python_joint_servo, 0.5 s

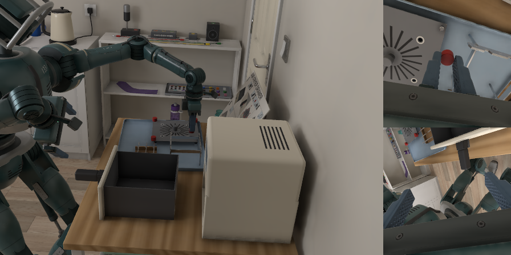R joints 92 59 -67 100 -47 87 -149, 409 -171 1079, -14 70 -70, 27 -65 -71, 110. L joints 107 60 -116 79 101 -80 -132, 505 421 872, 0 -1 -100, 52 -85 0, 20. Torso joints 313. Base. Camera 1090 -911 1587, -36 82 -44, 90 43 5
right.servo_j([1.602, 1.038, -1.170, 1.754, -0.812, 1.519, -2.604])
right.gripper.move(0.110)
left.servo_j([1.860, 1.043, -2.031, 1.380, 1.762, -1.398, -2.309])
left.gripper.move(0.020)
torso.move(0.313)
base.move(0.000, 0.000, 0.000)

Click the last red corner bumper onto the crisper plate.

right.servo_j([1.601, 1.038, -1.170, 1.754, -0.811, 1.518, -2.605])
left.servo_j([1.773, 0.997, -2.043, 1.211, 1.787, -1.331, -2.294])
left.gripper.move(0.000)
